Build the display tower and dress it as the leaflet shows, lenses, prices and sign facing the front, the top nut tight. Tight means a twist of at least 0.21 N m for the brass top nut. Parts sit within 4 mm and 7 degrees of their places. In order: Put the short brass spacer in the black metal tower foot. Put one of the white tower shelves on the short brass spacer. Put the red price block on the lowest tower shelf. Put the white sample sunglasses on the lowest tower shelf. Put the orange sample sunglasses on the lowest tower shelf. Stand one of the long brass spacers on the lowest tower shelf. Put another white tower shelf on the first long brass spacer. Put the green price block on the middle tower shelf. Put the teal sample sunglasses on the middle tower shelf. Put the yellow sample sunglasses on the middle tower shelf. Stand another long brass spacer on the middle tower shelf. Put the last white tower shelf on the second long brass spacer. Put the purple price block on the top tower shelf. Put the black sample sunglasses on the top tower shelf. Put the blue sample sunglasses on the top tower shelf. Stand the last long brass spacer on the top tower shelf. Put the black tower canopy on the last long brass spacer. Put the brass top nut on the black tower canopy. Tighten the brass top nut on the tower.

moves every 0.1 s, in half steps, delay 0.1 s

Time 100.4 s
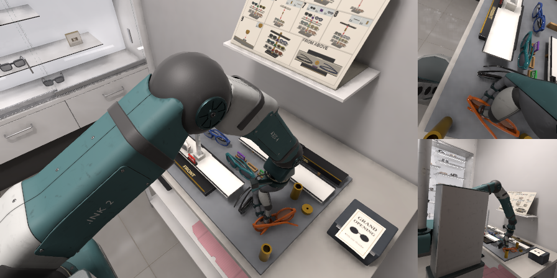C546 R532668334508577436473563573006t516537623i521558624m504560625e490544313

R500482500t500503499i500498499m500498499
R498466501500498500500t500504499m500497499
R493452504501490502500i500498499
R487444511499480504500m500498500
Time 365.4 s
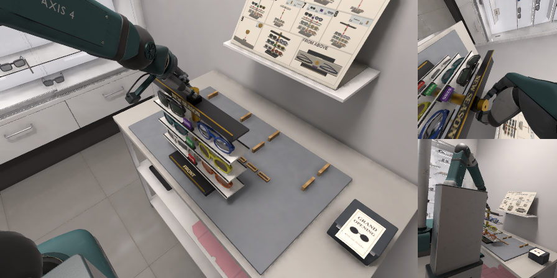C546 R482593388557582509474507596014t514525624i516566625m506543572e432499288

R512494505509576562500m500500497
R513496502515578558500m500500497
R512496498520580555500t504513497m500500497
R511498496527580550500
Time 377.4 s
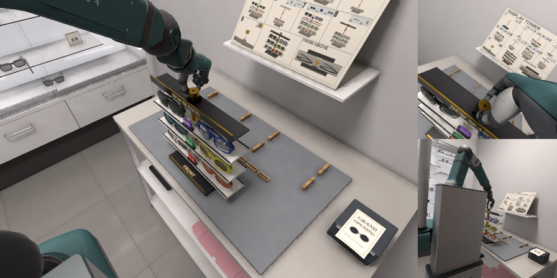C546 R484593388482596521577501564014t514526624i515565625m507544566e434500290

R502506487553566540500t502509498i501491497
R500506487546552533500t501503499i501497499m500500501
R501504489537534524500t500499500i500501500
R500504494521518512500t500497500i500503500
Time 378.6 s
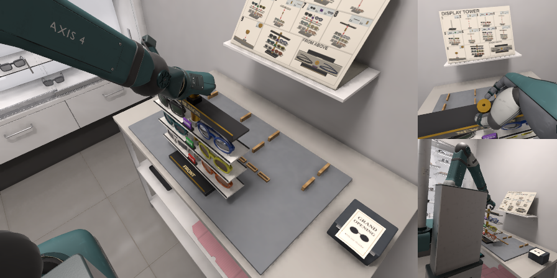C546 R484593388476575562596510524023t514520624i515573625m507543573e433499286

R498494513449432458500m500500501
R495496512455428458500
R492496509461424456500
R490498507466422454500
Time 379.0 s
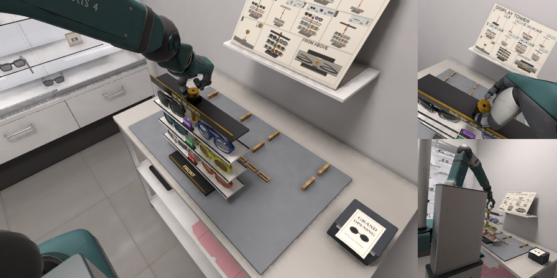C546 R484593388483597519575501566023t514520624i515573625m506543574e435500290

R487500506473420450500
R487502504477420449500
R487502500482422445500
R487504498489424440500t501505500i500495500
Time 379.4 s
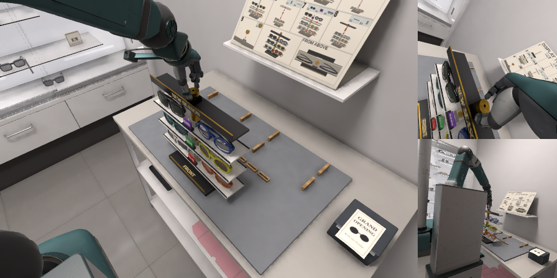C546 R483593389516599496525500597023t514520624i515573625m506543574e435501292

R487506494494426437500t501509500
R487506494498432434500t501504500i500495500
R490506495500446441500t500498500i500495500
R494506496501464458500t500501500i500498500
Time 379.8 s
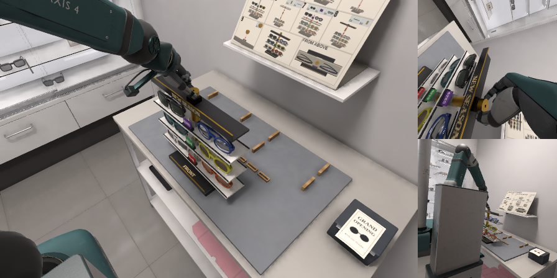C546 R483593388559580511473507596016t515525624i515569625m507543574e432499288

R500502500499494492500t500506499i500495499m500500499
R503496503498522526500t500511498i501491497m500500497
R506494506498546551500t501513497i502489496
R509492508500564565500m500500497
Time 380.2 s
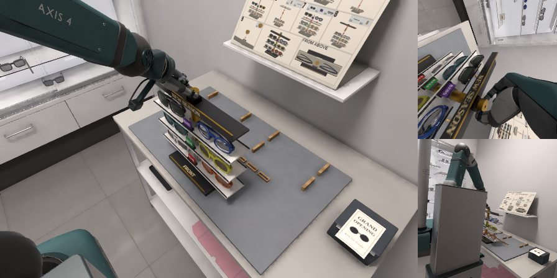C546 R482593388564575516466510593014t515525624i515566625m507543573e431499288

R511492507504572566500t502513497i501489497m500500497
R512494505509576562500t503513497m500500497
R511496501516578558500m500500497
R512496498521580552500
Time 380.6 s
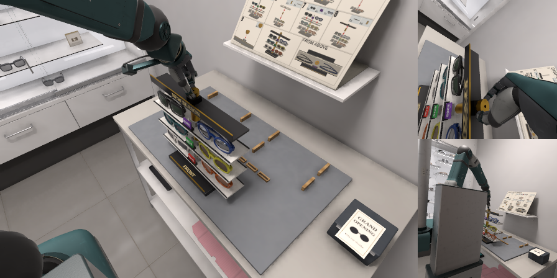C546 R483593389525597495514501599014t514526624i516565625m507544569e434500292

R511498496525578551500m500500497
R510500493530578547500
R508500491537578545500m500500497
R507502489543576543500
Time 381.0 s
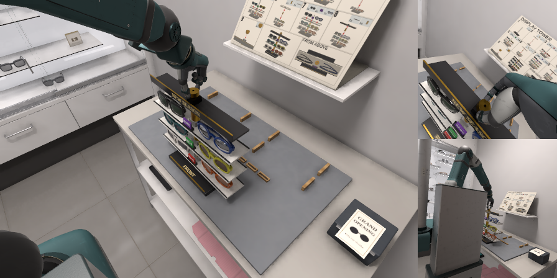C546 R484593389487599511567500574014t514526624i515565625m507544566e435500291

R504504486550572543500
R502506487553566540500t503510498i501492498m500501499
R502506487546552533500t501503499i500497499m500501500
R501506489537536524500t500499500i500501500m500500501
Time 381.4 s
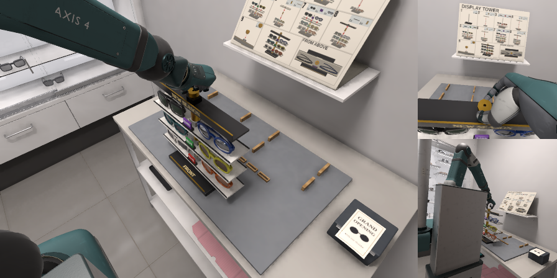C546 R484593388476580555595508531014t514526624i515566625m507544564e433499286

R500504494521518512500t500496500i500503500
Rt500496500i500503500
hold
R500500500500500500500i500502500
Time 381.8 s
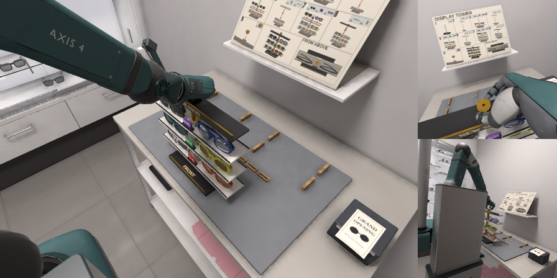C546 R484593387478566572598514517018t514523624i515569625m507544565e433499286

Rt501499500i500502500m500499504
R500500500497498499500i500502500m500500506
R501498502485488492500i500502500m500500506
R500496506471474482500m499500505
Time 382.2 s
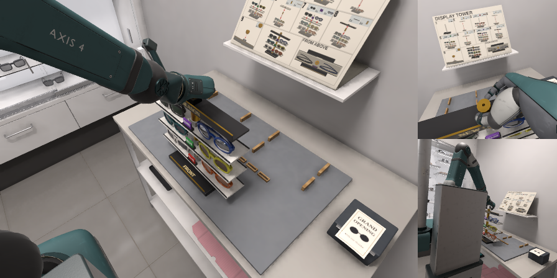C546 R484593387478568570597513518021t514521624i515572625m507543569e433499286

R499492511457456472500m499500504
R498492513448440462500
R498494513449432460500
R495496512455426458500
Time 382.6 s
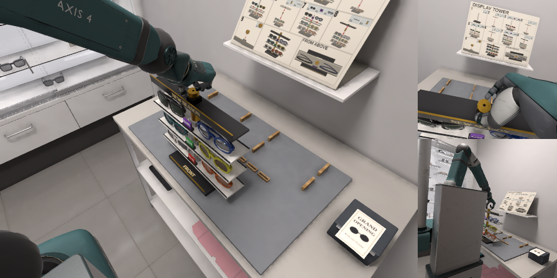C546 R484593388477591535587503549022t515521624i515573625m506543574e433499287

R493496511461424456500
R490498507466422454500
R489500506474422452500
R486502502479420448500
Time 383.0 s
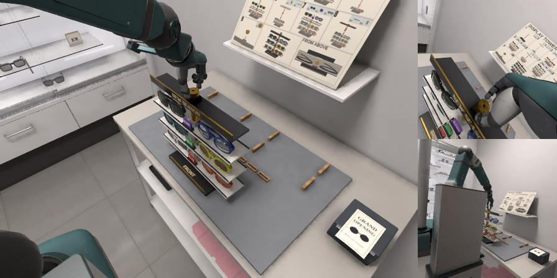C546 R484593389501600500547500588022t515521624i515573625m506543574e435501292

R487504500484422444500
R487504498487422441500t500504500i500495500
R488504495492426435500i500491500
R487506494498430434500i500496500
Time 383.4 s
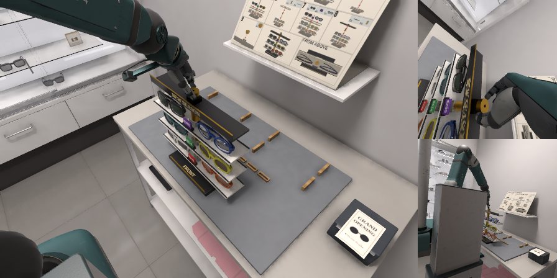C546 R483593388544590501490504599019t515523624i515571625m506543574e433500291

R489508493501446443500t501503500i500496500
R494506496502466460500t500501500i500499500
R500502500499494492500t501505499i501494499m500500499
R503496503498522526500t501510498i502489497m501500497
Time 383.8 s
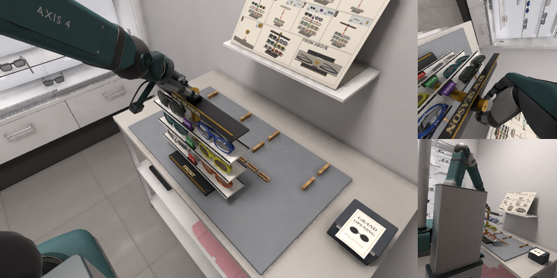C546 R482594388569569520460513591016t515524624i515568625m506543574e431499287

R506494506499546551500t501511498i502488497
R509492508501562563500t501512497i501488497m500500497
R511492507504572566500m500500497
R512494505509578562500m500500497
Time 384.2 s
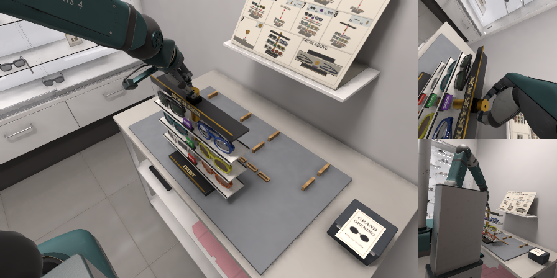C546 R483593388542591500493503600014t514526624i516565625m506543570e433500290

R513496500515578558500t503512497m500500497
R512496498520580555500m500500497
R511498496527580550500
R510500493532578546500m500500497
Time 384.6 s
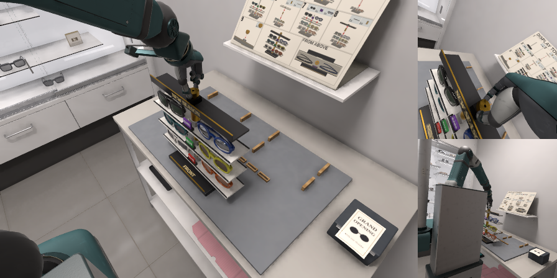C546 R483593389499600501550500587013t514526624i516565625m507543566e435501292

R508500491537576545500
R507502489541574543500
R504504486550572543500m500501498
R502506487553566542500t502509498i501492498m500501499
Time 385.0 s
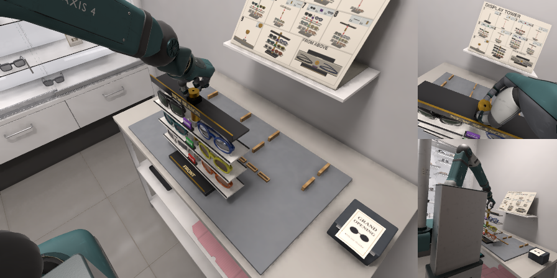C546 R484593388477590537588503547013t514526624i515565625m507543564e434500289

R500506487546550533500t501503499i500497499
R501506489537534524500t500499500i500501500m500499501
R500504494521518512500t500496500i500502500
Rt500495500i500503500
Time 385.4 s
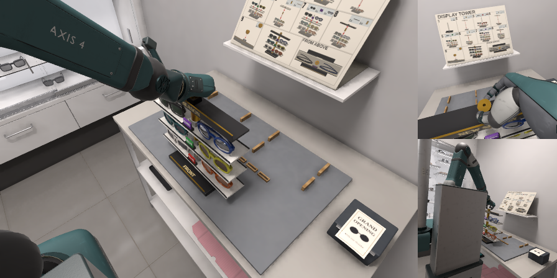C546 R484593387478567571598514518016t514525624i515568625m507544564e433499286

R500500500501502502500
Rt500499500i500502500
Rt501500500i500503500m500500504
R500500500497498497500t501500501m500500506
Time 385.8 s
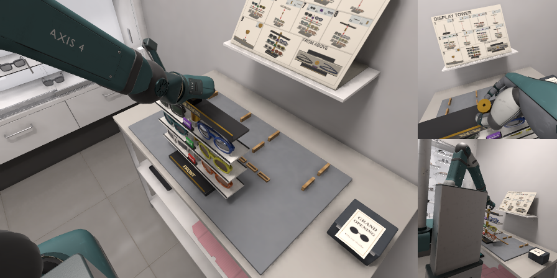C546 R484593387478566572598515516021t514521624i515570625m507543564e433499286

R501498502484486490500i500502500m500500506
R500496506470472480500m500500506
R499494511456454468500
R500494513445438461500m500501503
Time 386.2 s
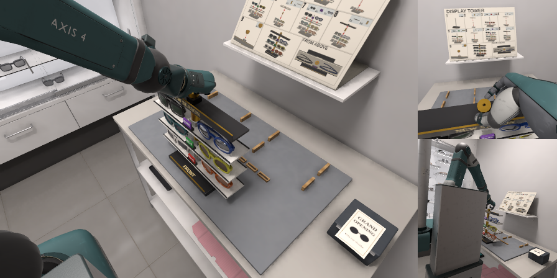C546 R484593388476579557595508529022t514521624i515573625m507543572e433499286

R498494513446428456500t501499500
R494496513452422455500
R490496509459418452500
R490498507467416450500t500506500i500495500
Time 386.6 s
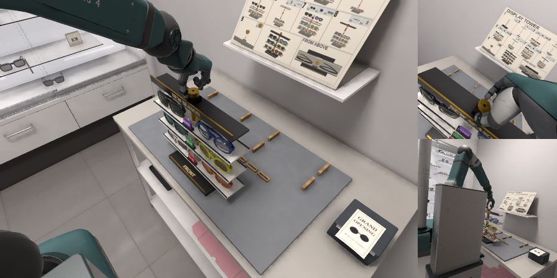C546 R484593388488599511567500574023t515520625i515573625m507544574e435500290

R487500506475418447500t500506500
R486502502479420448500
R487502500485434454500t500500499i500495500
R492502501493456466500t500502500i500499500
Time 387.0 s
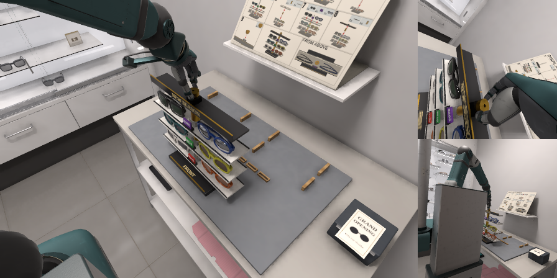C546 R483593388525597495514501599017t516524625i515568625m507544574e434500292

R498500501500492494500t500506499i501495499m500500499
R504498501505528522500t500511498i501492498m500500497
R509498501511556541500
R511498501517574551500t500510498i500491498m500500497
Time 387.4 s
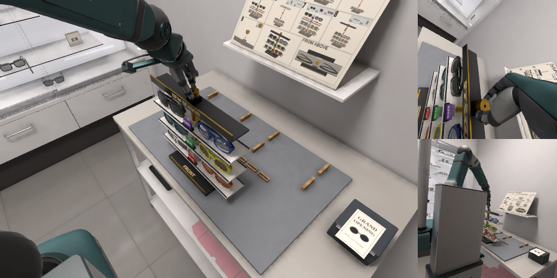C546 R483593388523597496516500599015t515526624i516567625m507544572e434500292

R512498498523582553500t501511498i501491498m500500497
R511500494529584552500t502512497i501491497m500500497
R510502491536582547500t504514497i502490497m500500497
R507502489544580545500i501489497m500500497
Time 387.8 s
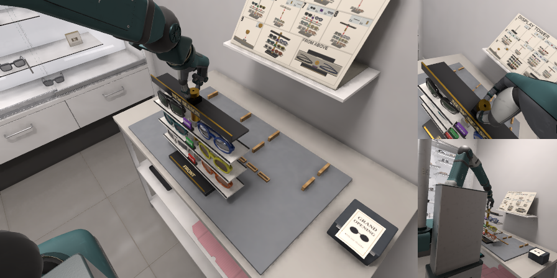C546 R484593389486598513570501572014t513526624i516566625m507544568e435500291

R505504488552576544500m500500497
R504506486556570543500t503510498i501492498
R502506487549554535500t501503499i501497499m500500501
R501506491538536526500t500498500i501501500m500500502
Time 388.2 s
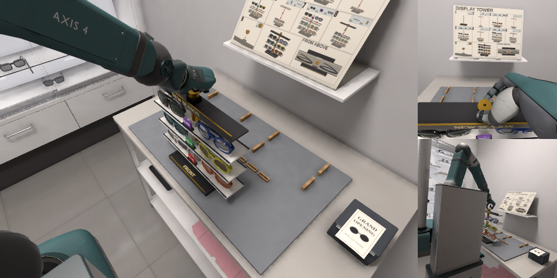C546 R484593388476577559596509527013t514527624i516566625m507544565e433499286

R503504495521520514500t500496500i500502500
Rt500495500i500504500
hold
R499500498t501497500m500500501
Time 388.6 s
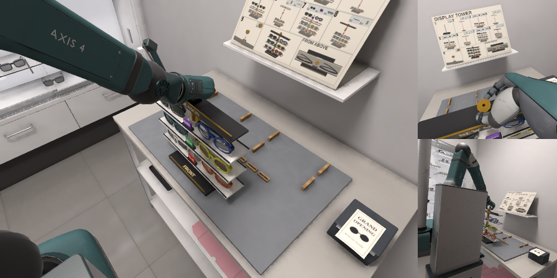C546 R484593387478566572598514517020t513522624i516570625m507544567e433499286

Rm500500503
Rt501496501i500506501m500499507
Rt501486502i501516502m499503525
Rt501476501i503527501m497522546
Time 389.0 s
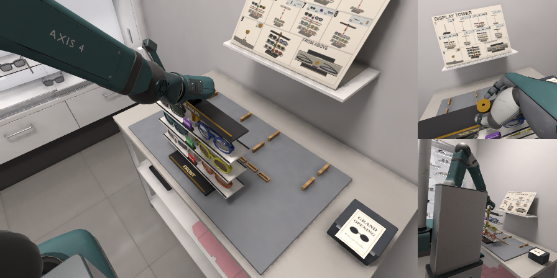C546 R484593387478566571598514517025t514518625i516575626m507543573e433499286

Rt501473498i505526498m497549549
Rt501480497i504518497m498558531
Rm499546514
Rm501523500
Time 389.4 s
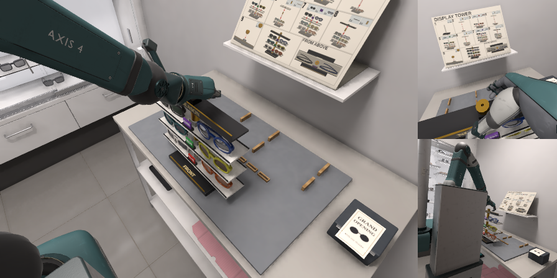C546 R484593387478566572598514517093t515490624i521602625m503593626e432499286

Rm501508499
R499498498497498499500t500505501i500495501m501494500
R499494504486486488500t500516501i500488501m500488500
R501490508471470476500t500516501i500486501m500488500
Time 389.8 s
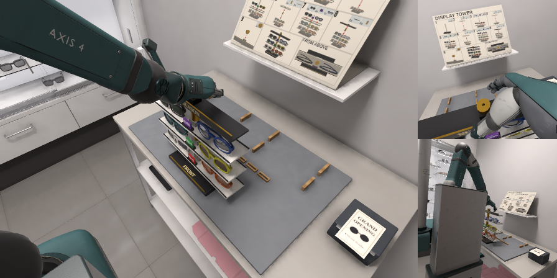C546 R484593387478568570597513518096t515491624i521602625m504602625e433499286

R501490508464462472500t500513500i500489500m500488500
R499490509464458472500t500512500i500489500m500488500
R497492509464456474500t500514500i500489500m500488500
R497494509466456473500t500513500i500490500m500488500
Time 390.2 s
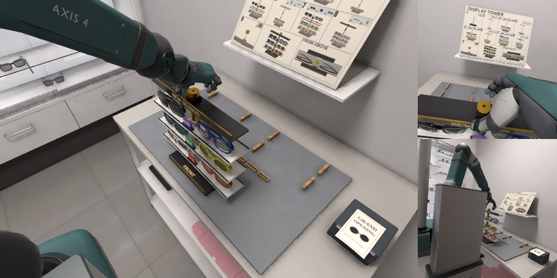C546 R484592388478588542590502544062t515509624i521586626m504586625e433499286

R497496509469454474500t500511500i500489500m500488500
R494498508471452474500t500505500
R494498506474452473500t500506499i500494499m500498499
R493500504476452472500t500502500i500495500m500496500
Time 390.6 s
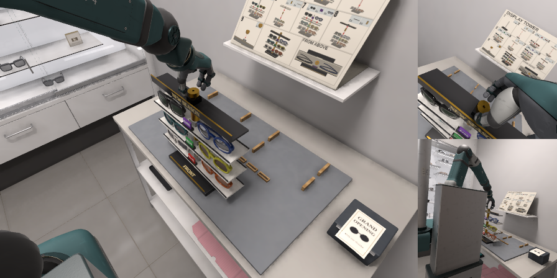C546 R484592389487598514569500572037t515521624i521574626m504573625e434500290

R493502504480450471500t500503500m500496500
R493502504484450469500t500507499i500494499m500496500
R492504502486450469500t501521495i500486496m500493498
R492504501489450466500t499500500i501500500m500499500
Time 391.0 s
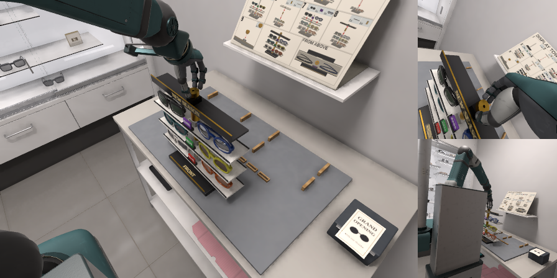C546 R483592389507600498538500592028t516525624i521567625m504569625e435500292

R492506501492450463500
R494508500495454464500t499502499i500499500m500500501
R496504499497472478500t501516496i499491498m500495499
Rt503527491i499483495m500491497
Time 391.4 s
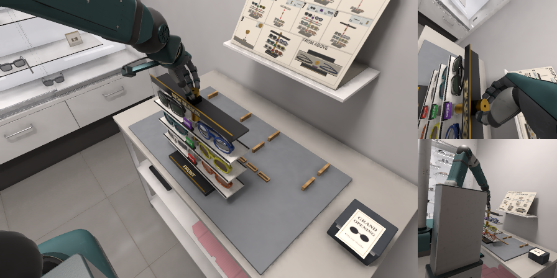C546 R483593388533594499504500600027t515525624i521567625m504568625e434500291

Rt502522493i499487496m500494497
R501500502501504502500t501520494m500494498
R503498503502518514500t502523493i499486496m500493498
R506498504502532527500t502526491i499484495m500492497
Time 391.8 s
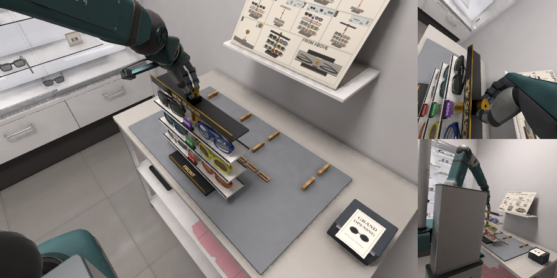C546 R483593388533595499505500600023t515528624i521565625m504566625e433500290

R508498504504540532500t504529489i499483494m501491497
R507498502508544531500
R509498501510544530500
R508498499511544528500i500484494
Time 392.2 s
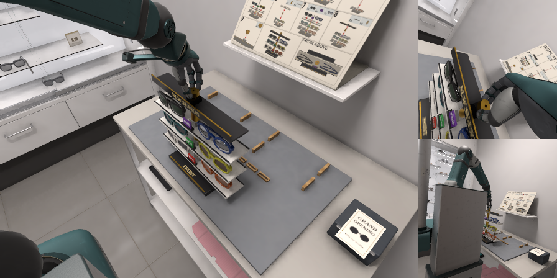C546 R483593389510599497534500594022t515528624i520564625m504566625e435501292

R508498499515544527500
R508498498517544526500
R508500498518542524500
R507500496520542523500
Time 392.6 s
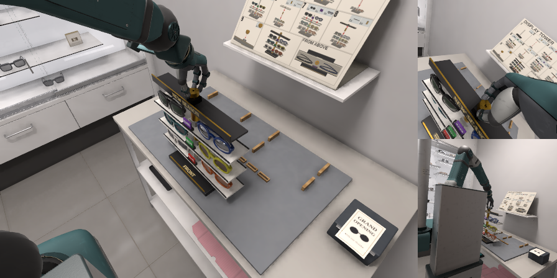C546 R483593389491599508562500579021t515528624i522563624m504566625e435500292

R506500494523542524500
R504500494522538522500
R505500496515524514500
hold
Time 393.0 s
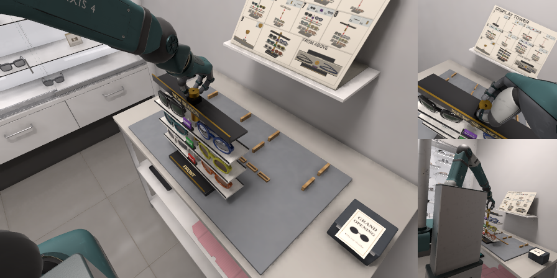C546 R483593389480594527581500559021t514528624i522563624m504566625e434500289

hold
Rt503522493i499489497m500493498
Rt501508498i499496499m500497499
Rt500499500i500501500m500501500
Rt500497500i500503500m500503500
Rt500496500i500505500m500505500
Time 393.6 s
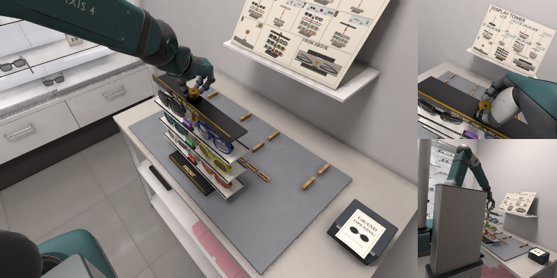C546 R484593389480594528582500557024t515526624i522564625m504567625e434500289

Rt500494500i500509500m500507500
Rt500494500i499507500m500504500
Rt500497500
hold
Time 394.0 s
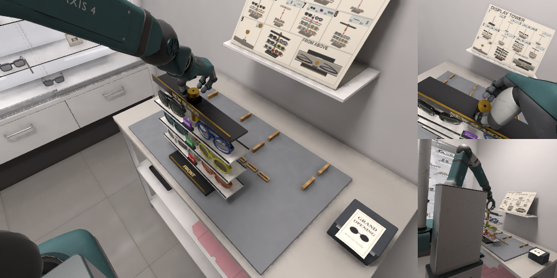C546 R484593388480594528582500557037t515521624i522572625m504573625e434500289

R500500500499498498500
R498500501494492496500
R497498503482474485500
R496498506473456475500
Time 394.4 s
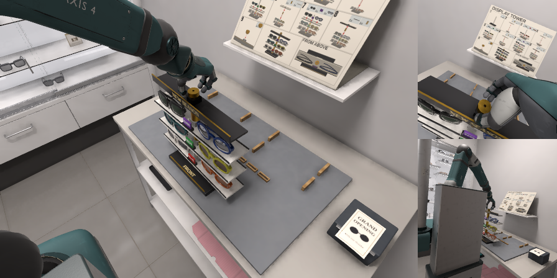C546 R484593388481595526581500559039t515520624i521573625m504573625e434500289

R494500508471444467500
R494500506474438464500
R490500503479438461500
R490502501483438459500t500505500i500497500m500496500
